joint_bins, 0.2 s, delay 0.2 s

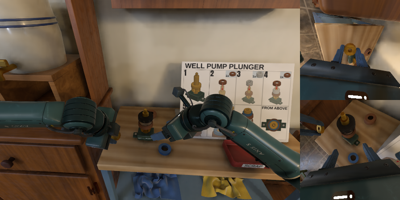R joints 51 30 -50 118 -126 78 16, 472 -18 93, 43 53 -73, 78 -62 0, 76. L joints 96 50 -101 127 -121 71 166, 459 148 72, 52 -10 -85, 84 -11 53, 35. Torso joints 253. Base. Camera 118 5 441, 84 5 -54, 6 -100 0

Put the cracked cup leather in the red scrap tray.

147 108 125 106 125 136 134 176 128 128 128 128 128 128 128 0 128 128 128 128
